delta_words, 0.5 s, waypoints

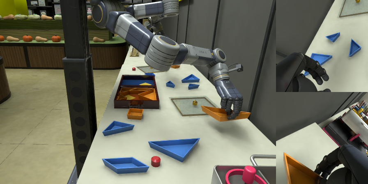R 361 360 681, 2 99 -10, 22 -10 -97, 0, tips 15 40 123, 24 51 125, 6 52 125, -10 41 57, -21 40 52. L 181 247 1431, -7 100 5, -81 -9 58, 14, tips 15 -32 125, 24 -61 126, 6 -62 125, -10 -40 66, -22 -39 60. Base. Camera 445, 0 36 93, 100 -1 0

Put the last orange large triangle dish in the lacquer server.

R left 5 up 29 near 1 tipaway 1 ccw 33 tipleft 1 open 1t505536479i494481490m499481488r499501499l500502498 L right 0 close 1t500500500i500499500m500500500r500500500l500500500 B500500500
